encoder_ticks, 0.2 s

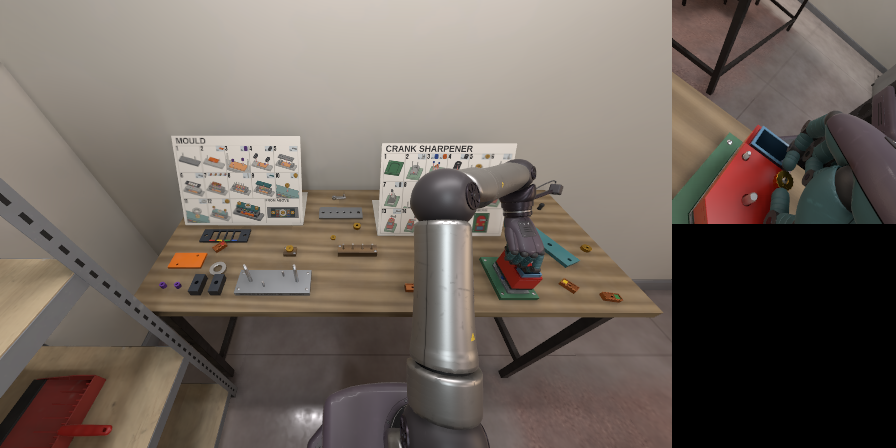R joints 4 51 -50 70 4 94 127, 425 -328 869, -3 -8 -100, -99 -10 4, 9, tips 17 30 107, 19 63 108, 6 45 63, -9 42 56, -22 41 52. Torso joints 529. Base. Head 0 45. Camera 24 153 1417, 71 0 -71, 0 -100 0
2090,2631,1478,2848,2091,3116,3494,9,17,30,107,19,63,108,6,45,63,-9,42,56,-22,41,52,529,0,0,2048,2049,2558

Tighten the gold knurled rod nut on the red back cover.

1992,2524,1495,3027,1914,2849,3258,14,17,27,107,18,66,108,6,44,65,-9,41,57,-21,41,53,529,0,0,2048,2049,2558
